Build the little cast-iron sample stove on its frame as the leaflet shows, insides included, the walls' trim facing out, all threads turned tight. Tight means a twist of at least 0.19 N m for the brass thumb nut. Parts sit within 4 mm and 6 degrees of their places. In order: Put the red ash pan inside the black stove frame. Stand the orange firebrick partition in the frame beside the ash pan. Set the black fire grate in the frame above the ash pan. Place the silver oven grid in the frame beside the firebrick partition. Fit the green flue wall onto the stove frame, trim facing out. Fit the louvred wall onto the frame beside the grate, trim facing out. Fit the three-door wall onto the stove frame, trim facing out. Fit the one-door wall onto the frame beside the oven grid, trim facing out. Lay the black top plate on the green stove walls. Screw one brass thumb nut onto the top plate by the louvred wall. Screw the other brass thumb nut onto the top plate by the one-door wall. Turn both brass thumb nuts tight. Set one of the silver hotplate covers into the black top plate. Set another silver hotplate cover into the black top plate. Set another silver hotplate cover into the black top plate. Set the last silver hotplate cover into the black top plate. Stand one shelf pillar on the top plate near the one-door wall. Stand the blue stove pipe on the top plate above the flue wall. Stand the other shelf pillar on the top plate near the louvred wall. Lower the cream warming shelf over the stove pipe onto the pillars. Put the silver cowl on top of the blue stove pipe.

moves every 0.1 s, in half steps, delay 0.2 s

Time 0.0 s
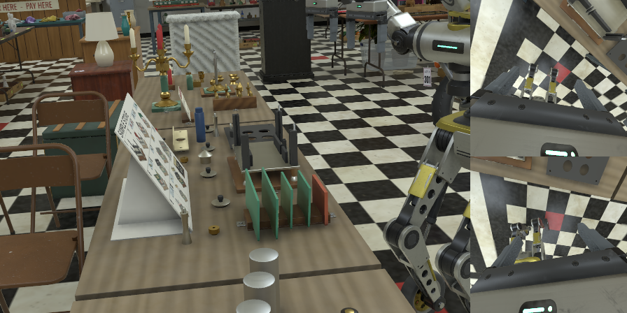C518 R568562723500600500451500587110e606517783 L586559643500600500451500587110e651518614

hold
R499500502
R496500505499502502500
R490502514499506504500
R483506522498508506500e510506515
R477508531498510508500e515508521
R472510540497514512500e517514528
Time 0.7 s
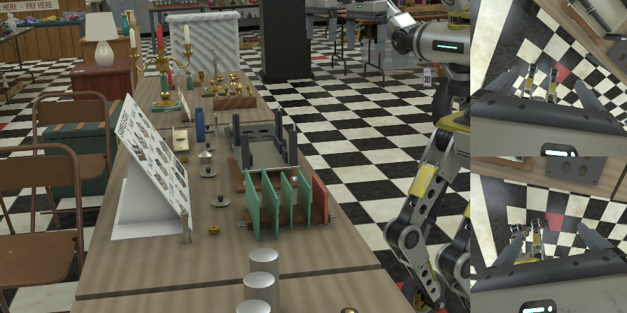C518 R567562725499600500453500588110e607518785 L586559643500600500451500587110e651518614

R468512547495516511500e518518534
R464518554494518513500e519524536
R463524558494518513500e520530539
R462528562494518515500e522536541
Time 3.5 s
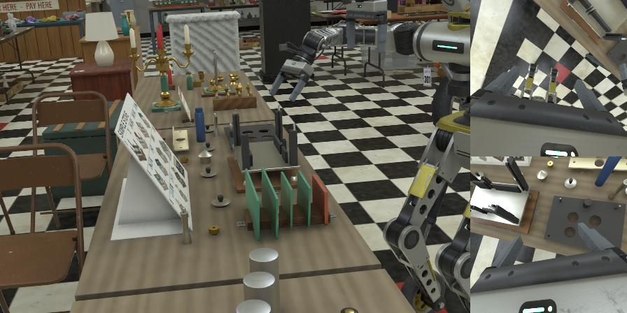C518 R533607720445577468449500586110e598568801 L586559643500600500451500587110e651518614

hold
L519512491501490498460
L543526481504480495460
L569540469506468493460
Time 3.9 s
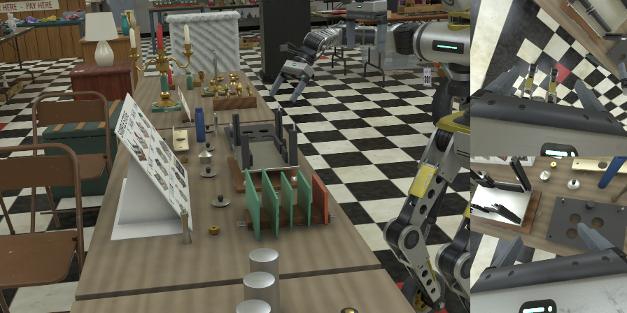C518 R533608719445577467448500585110e597568801 L586559643500600500451500587110e651518614

L585550463508460492460
L594558460509454490460e580506429
L599560459511452491485e587510433
L600562459511452491500e595520435
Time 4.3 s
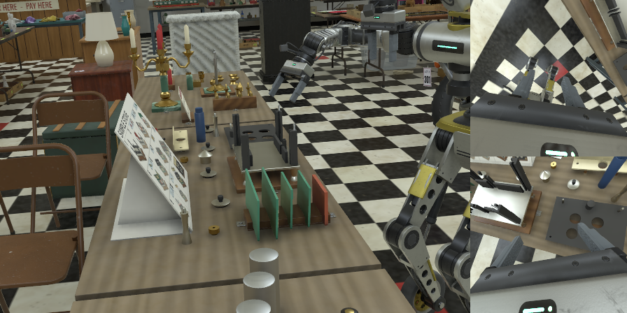C518 R533608719445577467448500585110e597568801 L599568637504600504433499574039e661519602

L601562457512452493500e598532440
L599560457512452493500
L599560459512452493500
L597562458512452495500e616582449
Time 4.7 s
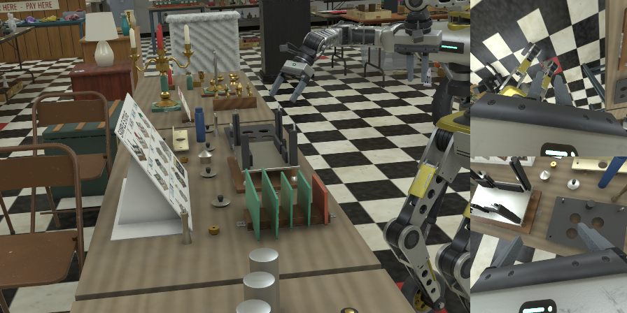C518 R533608719446577467448500585110e597568801 L621581627506599515411499546024e682523587

L597562458513454497500e624614455
L597562456513452497500e634632475
L595560456513452499500
L590558459512454501500
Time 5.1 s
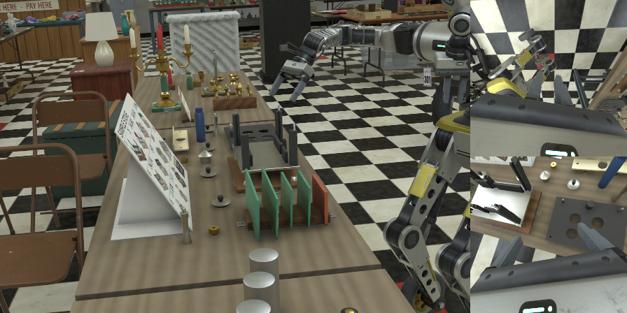C518 R533608719445577467448500585110e597568801 L642594618502597526401499512024e707541576

L585556461512456501500e625642557
L584554459512458501500
L583552456510458501500
L568544465508466502500
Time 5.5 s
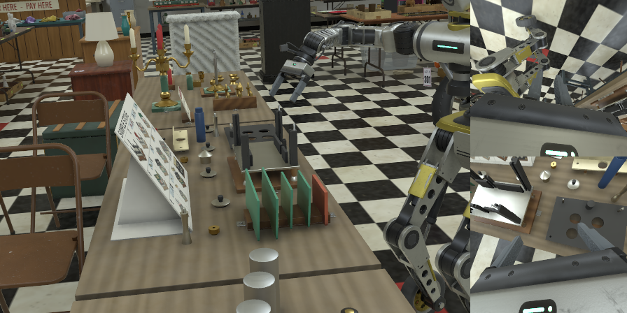C518 R533608719445577467448500585110e597568801 L661607610490593535403498477024e736573582

L551532475504476501500e553528571
L527518485502486501500e529504539
L510506492e513496514
hold
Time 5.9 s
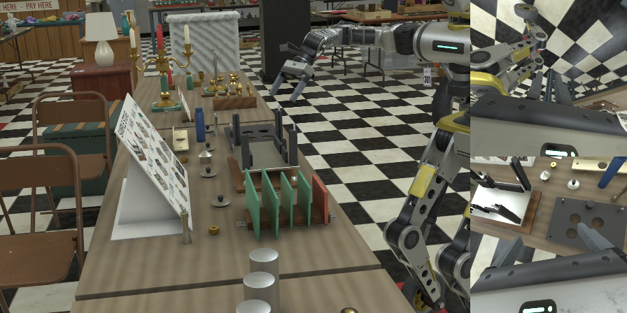C518 R533607719445577467448500585110e597568801 L674616603480591537411499454024e753588600

hold
hold
hold
B502500499
B509500497
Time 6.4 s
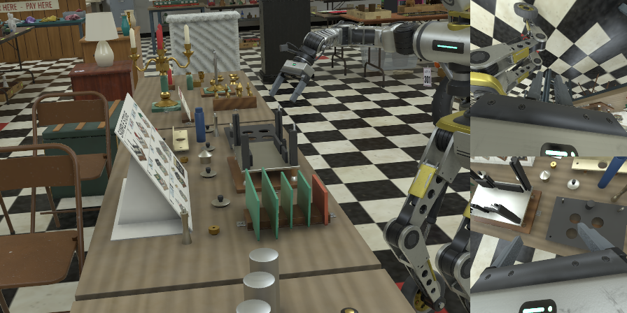C518 R533608719445577467448500585110e597568801 L677617602478590537413499451024e755588602

R500500500 B520500494
B531500491
B542499487
B551499484
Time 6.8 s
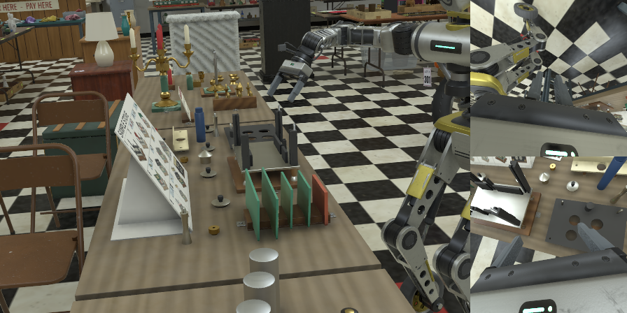C518 R531607719445577467449500586110e595568800 L674617601478591537413499451024e751587600

B558499482
B563499481
B566499480
B566499479
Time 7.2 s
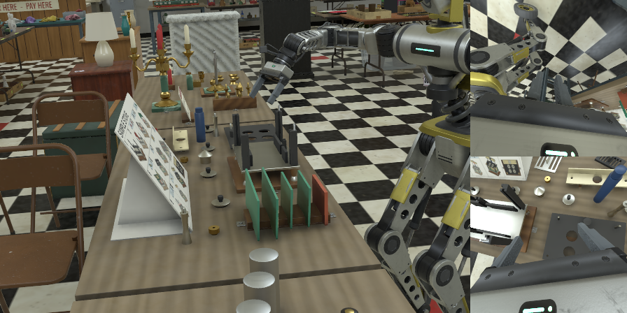C518 R515607716444577469452500588110e581568794 L653617592480591537411499455024e727587587

B564499480
B560499481
B555499483
B547499485
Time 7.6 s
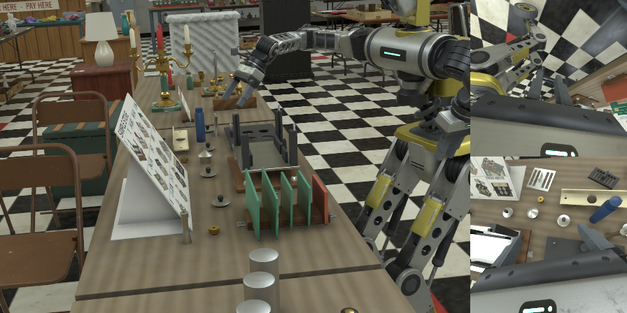C518 R488607713442577473458500591110e562568786 L618617579483591539408499461024e695587571

R502500501499500502500 B538499489
R502498501 B527500492
B515500495
B507500495
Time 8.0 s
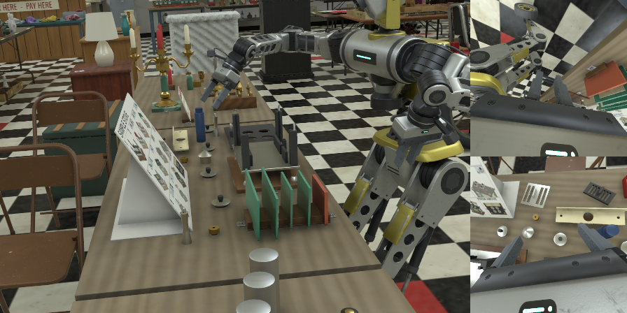C518 R470608712441577476462500593110e547568782 L593617572485591540406499465024e671587560

B513500485
R500500500 B528499468
R496504501 B543498452
L494500500 B551498445
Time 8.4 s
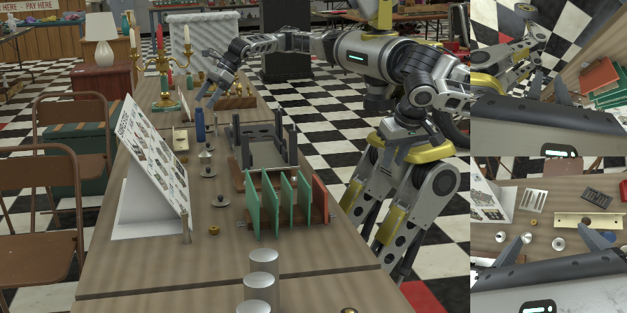C518 R467607713440576477464500593110e545568782 L588617571485591540406499467024e663587557

L498500501 B550498445
B542498454
B528499469
B511500487
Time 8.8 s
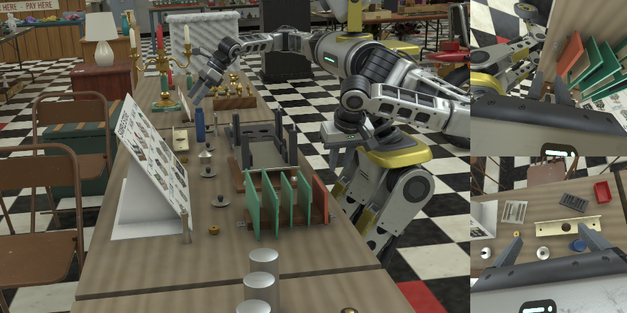C518 R456608730437576487479500598110e544568785 L552617571492590542402499482024e626587545

R503498497 L507500498
hold
L500500500
hold
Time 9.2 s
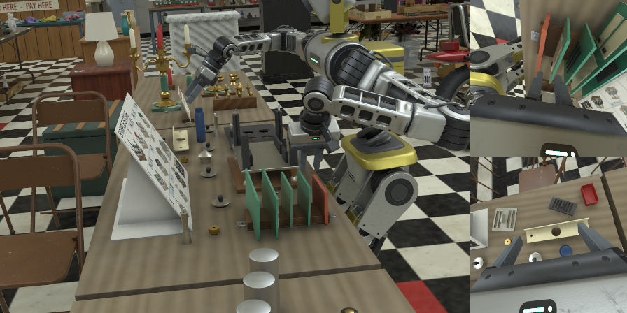C518 R452608736436577490485500599110e544568787 L539617572495591542401500488024e612587542

hold
hold
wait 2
Re500510500 Le500498500
hold
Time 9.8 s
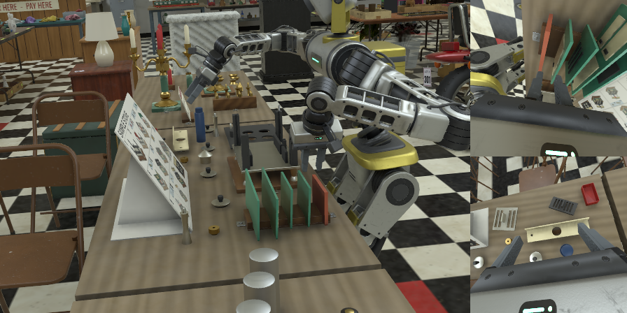C518 R453608736436576490485500599110e544568786 L540617572494591542401499488024e612587542

hold
Re500512500 Le500498500
hold
Re501516498
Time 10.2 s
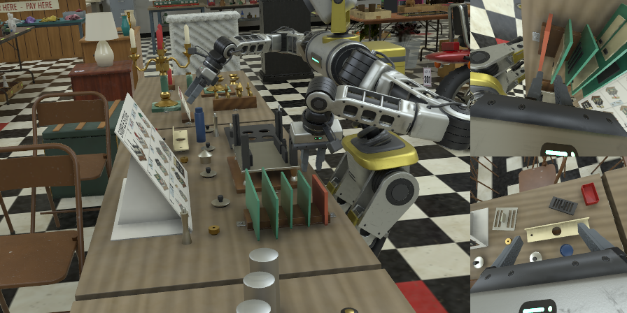C518 R453608736436576490485500599110e544569786 L540617572494591542401499488024e612587542

hold
Re499520498 Le502502501
Re501522498
Re497526495
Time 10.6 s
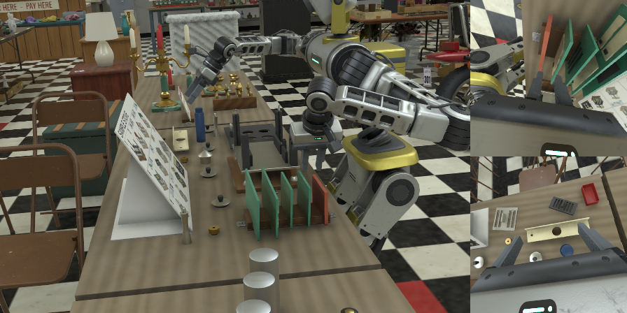C518 R453608736436577490485500599110e544572786 L540617572494591542401499488024e612588542

Re497530495
Re496538493
Re493546488
Re494552486
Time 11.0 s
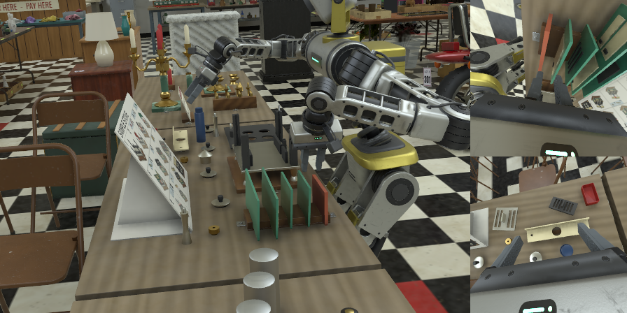C518 R453608736436576490485500599110e543578785 L540617572494591542401499488024e612587542

Re497540489
hold
hold
hold
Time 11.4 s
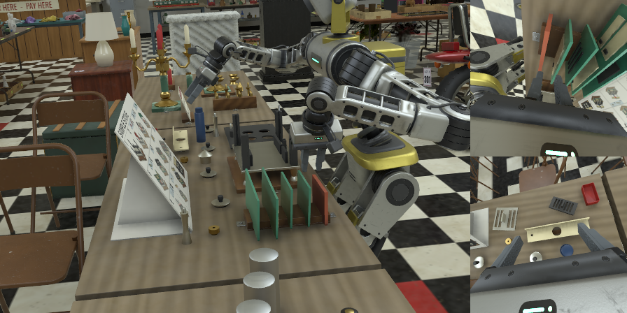C518 R453608736436576490485500599110e542587783 L540617572494591542401499488024e612587542

R501508513501518498460
R500518529500540494460
R501526540500554492460
R504530547500562492487e475534479
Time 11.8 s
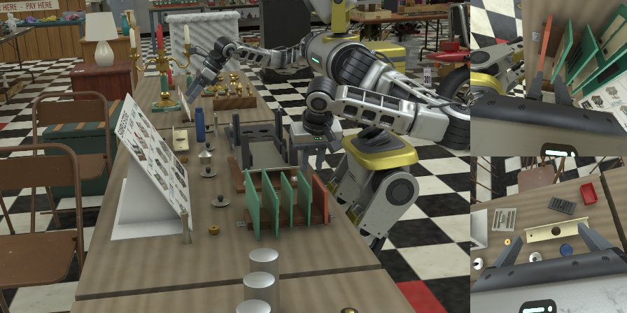C518 R453608737436577494490500599108e542588783 L540617572494591542401499488024e612587542

R506532547498566491500e470538473
R506532547496568491500e468530473
R508532546496568491500e468508481
R509532544496568493500e471488492
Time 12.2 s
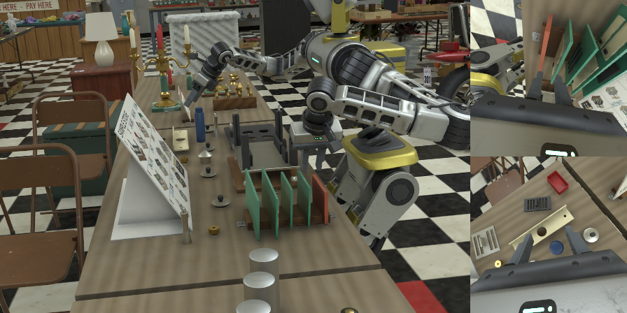C518 R454614746444581520533500594064e537594778 L540617572494591542401499488024e612587542

R509530544493568494500e472480494
R509530544493566494500e474478495
R509530542491566495500e476478496
R510530540491568495500e476478496
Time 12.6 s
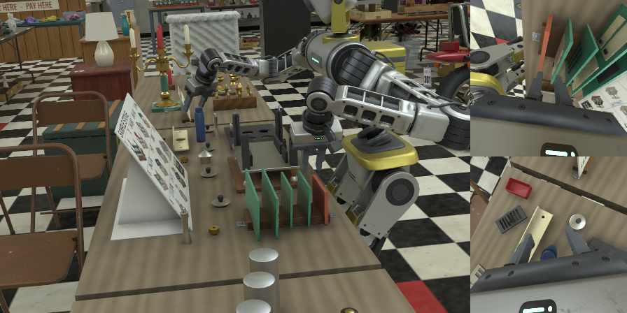C518 R455621756465585540575500566064e530594776 L540617572494591542401499488024e613587542

R510530538490568497500e477480494
R509530536492566500500e481482495
R509530534492566500500e482492491
R508528531492566500500e480494488
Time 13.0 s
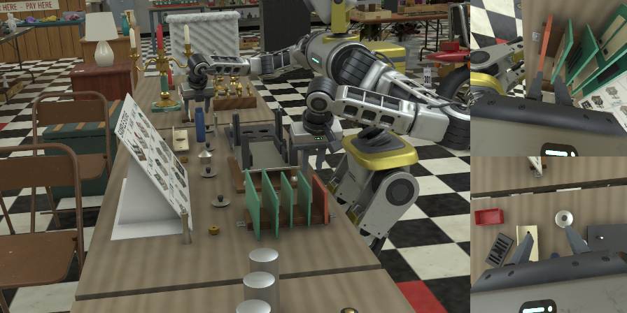C518 R457628765490588546598500521064e525589774 L540617572494591542401499488024e612587542

R505524526491566502500
R502520521493566502500
R502520517495566503500e478502482
R501518513495566503500e480496484
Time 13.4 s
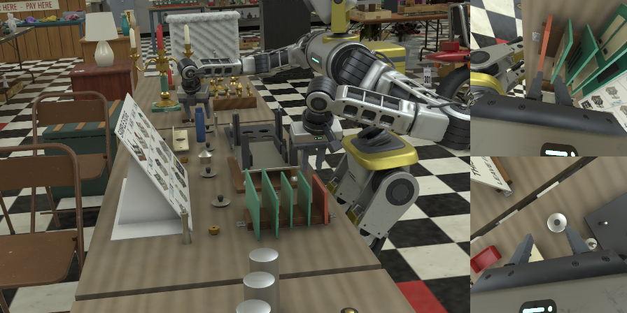C518 R459634772512591540596500471064e521588772 L540617572494591542401499488024e612587542

R499514510496568505500
R498510508496568505500
R495508503499566504500
R494506498499566502500
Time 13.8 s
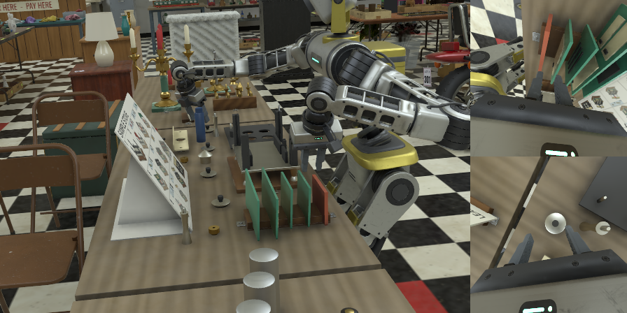C518 R460638775527593526570500428064e516588768 L540617572494591542401499488024e612587542

R493504494499566502500
R491502493499568502500
R491500489499568502500
R489498487502566501500
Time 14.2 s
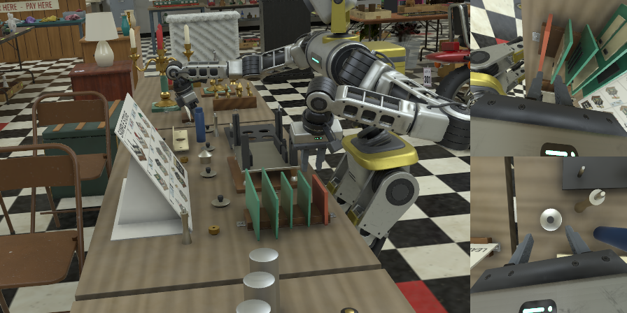C518 R459639775534593511532500405064e511588763 L540617572494591542401499488024e612587542

R488494482502566501500
R485492479500568500500
R483492479500568500500
R483492479500566500500
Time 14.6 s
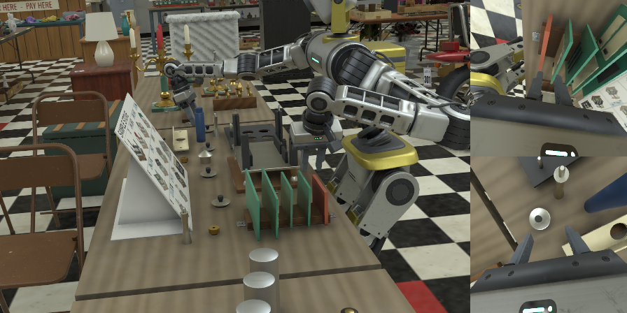C518 R456639772534594492476500403064e507587760 L540617572494591542401499488024e612587542

R485492479500566500500
R484492481499568498500
R483492481498568499500
R481492480500568500500
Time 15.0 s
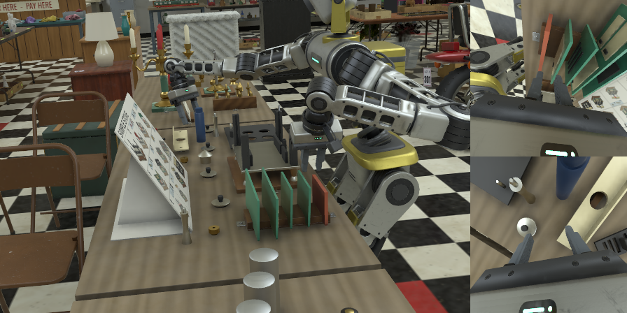C518 R452637767526594476432500426064e507586760 L540617572494591542401499488024e612587542

R482492483500568500500e525528515
R482492483498568499500
R482492483498568499500
R480492484498568499500
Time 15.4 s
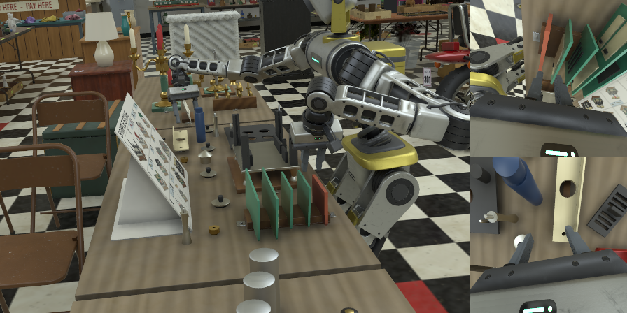C518 R448635763511593466405500469064e511590763 L540617572494591542401499488024e612587542

R480492484498568499500
R481492485498568499500
R481492485498568499500
R480492488498570499500
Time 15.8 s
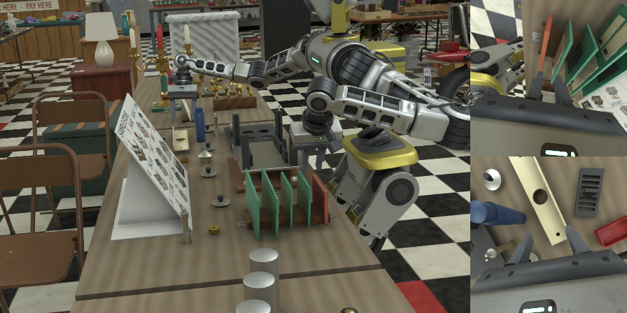C518 R444633760493593464402500519064e518595766 L540617572494591542401499488024e612587542

R480492490498570501500
R479492492498568501500e514524495
R474496497497566503500e504528485
R463500504496566507500e499526481
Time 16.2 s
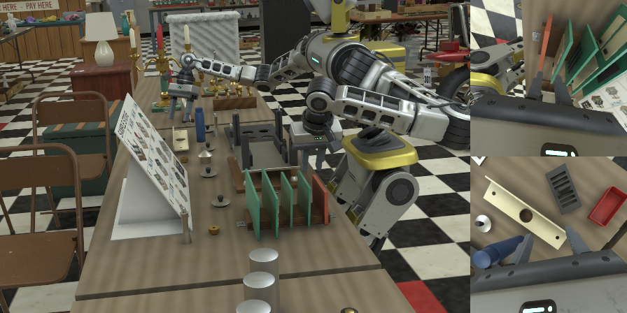C518 R440631757475592471424500565064e523599768 L540617572494591542401499488024e612587542

R448508523492564514500
R434516542490560520500
R424524558491544525500
R422526566494526529500
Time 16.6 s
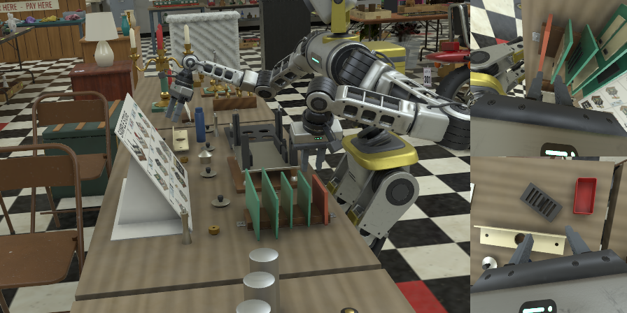C518 R432631759459590484463500593064e523605764 L540617572494591542401499488024e612587542

R438522558497512526500
R460518541497504518500
R478508521499500510500
R492504508
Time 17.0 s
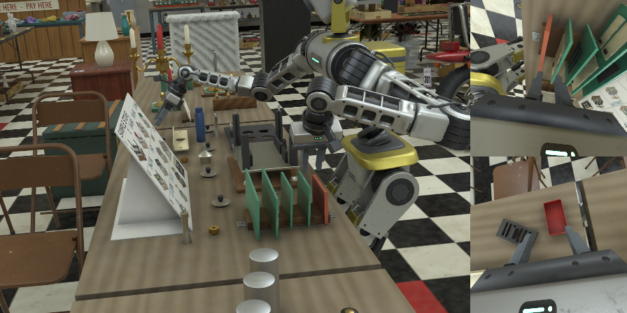C518 R417637771440580491485500599064e519606760 L540617572494591542401499488024e612587542

hold
hold
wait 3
R488510499
R476522497500498500500
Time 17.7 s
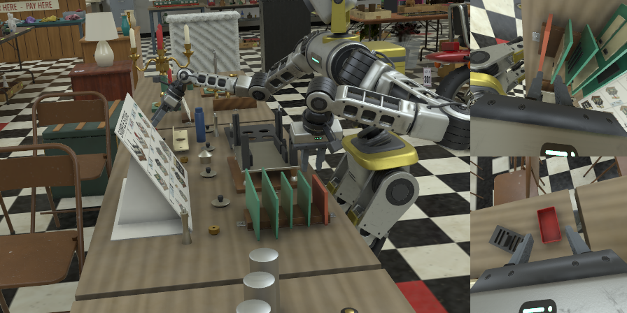C518 R414638774437577491485500599064e518605760 L540617572494591542401499488024e612587542

R470532496
R470534496500498500500
R474530497
R478524496
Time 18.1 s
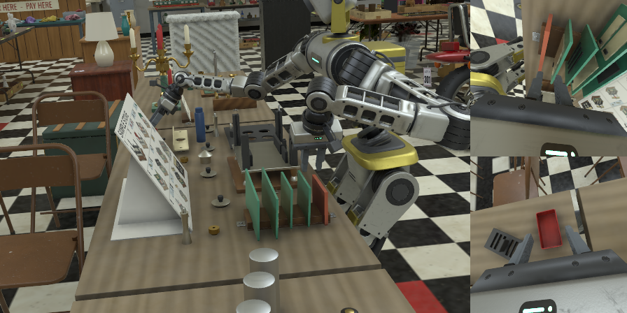C518 R410642774437577490485500599064e513603756 L540617572494591542401499488024e612587542

R488514497
R496504499
hold
R500500500500500500460
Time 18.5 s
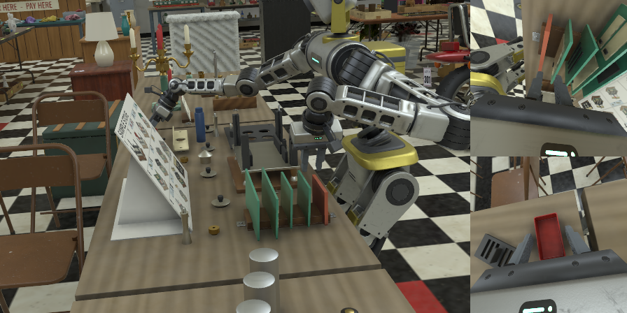C518 R406647773437577490484500599064e507598752 L540617572494591542401499488024e612587542

R500500500500500500460
R500500500500500500460
R500500500500500500490
R500500500500500500490
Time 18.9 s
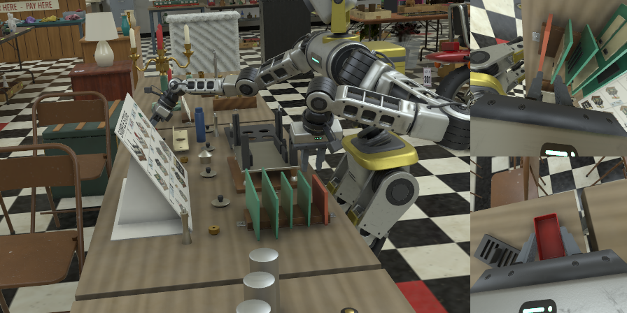C518 R406647773437577490484500599045e507598752 L540617572494591542401499488024e612587542

R500500500500500500490
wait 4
R500474500
R504450493500496500500
R519442462500482500500
R535450427501468498500
R548458401501456496500
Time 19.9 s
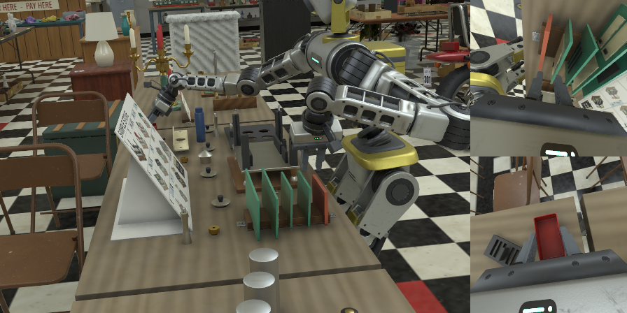C518 R406640771437577488481500598045e508599753 L540617572494591542401499488024e612587542

R556464387501448496500
R562470380501444496500
R562470380502444494500e510518494
R562468382502444494500
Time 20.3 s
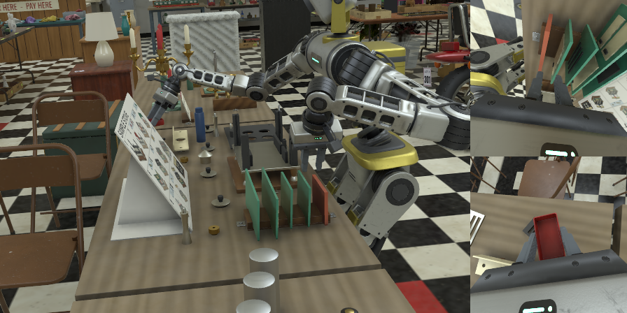C518 R417631750446578470451499587045e515605757 L540617572494591542401499488024e612587542

R562468382501444496500
R564470383503444497500
R567472384503442497500
R569472386503440497500
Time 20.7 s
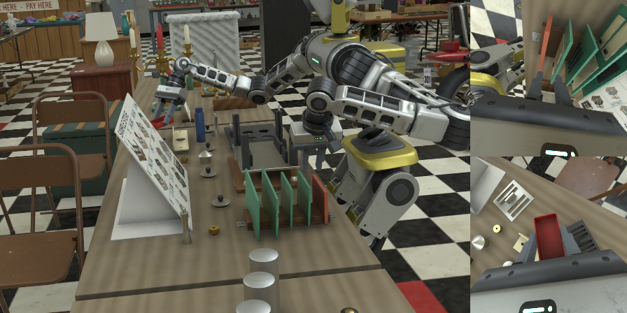C518 R430625725464581453420500560045e516607756 L540617572494591542401499488024e612587542

R572472389505438497500
R574474390506436500500e471486471
R577476393506436500500e469472483
R581478396506434500500e466462487
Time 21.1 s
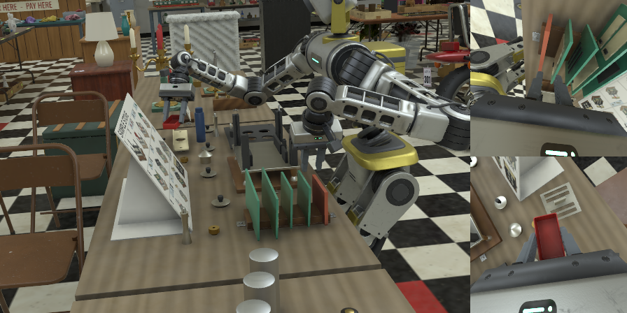C518 R443620703485583446403500526045e512607751 L540617572494591542401499488024e612587542

R582480400506434500500e460454481
R581480402508432500500e458450472
R582482404508432502500e455446461
R582484406507432504500e456446450
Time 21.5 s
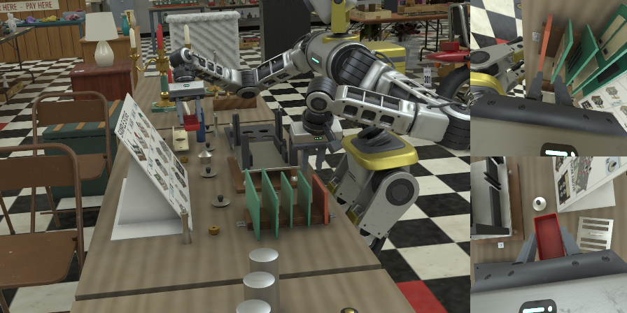C518 R462615678514586452404500472045e505600747 L540617572494591542401499488024e612587542

R581484408505432505500e457446438
R584486415505432505500e464454428
R586490422506434508500e469454423
R592496430506434510500e476456423
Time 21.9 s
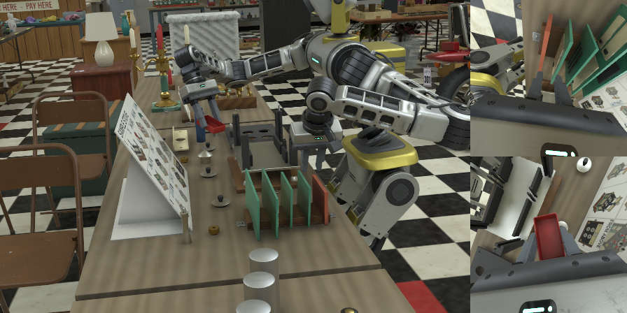C518 R480612658532589469430500428045e495588737 L540617572494591542401499488024e612587542

R596500437504434509500e482456422
R600506447504434509500e491472421
R600512453501436511500e496472424
R585520463499446510500e501480438
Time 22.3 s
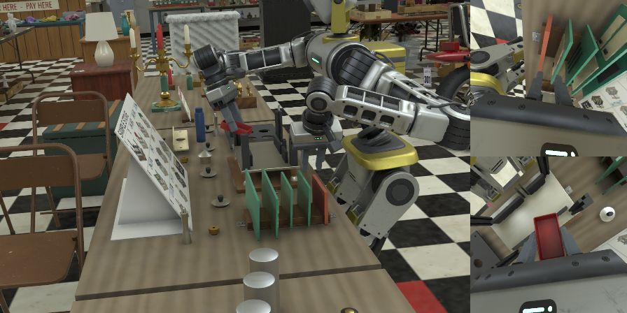C518 R500611644536593490474500404045e490579720 L540617572494591542401499488024e612587542

R563530474500460508500e504494447
R535538485499478504500
R514540494
R502526501
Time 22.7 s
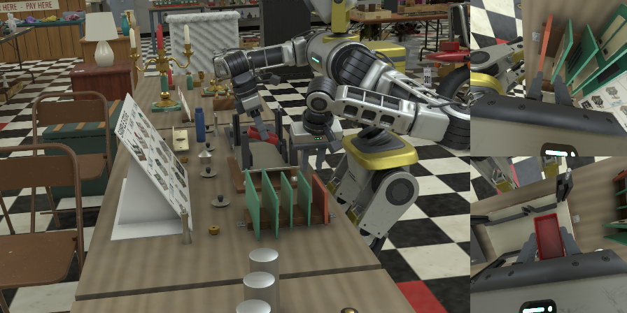C518 R515615637531595503508500400045e490575706 L540617572494591542401499488024e613587542

R500510500500500500500
hold
R498500499
hold
